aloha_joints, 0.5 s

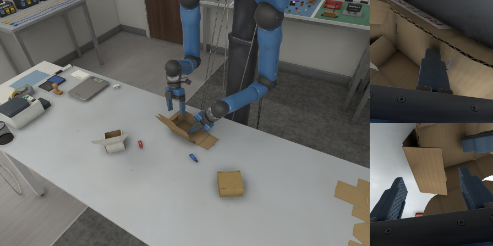R joints -23 -7 128 6 -105 25, 386 -61 103, 21 19 -96, -3 98 19, 78. L joints -11 -17 113 32 -72 14, 387 39 18, 28 -57 -77, -2 80 -60, 0. Torso joints 636. Base. Camera 1105 704 992, -52 -51 -68, -66 75 -6
[-0.197, -0.295, 1.969, 0.563, -1.257, 0.248, 0.00, -0.403, -0.124, 2.231, 0.102, -1.834, 0.436, 0.83, 0.636, 0.000, 0.000, 0.000]

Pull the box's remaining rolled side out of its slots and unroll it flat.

[-0.209, -0.291, 1.937, 0.547, -1.239, 0.251, 0.00, -0.501, -0.116, 2.082, -0.065, -1.758, 0.458, 0.83, 0.635, 0.000, 0.000, 0.000]
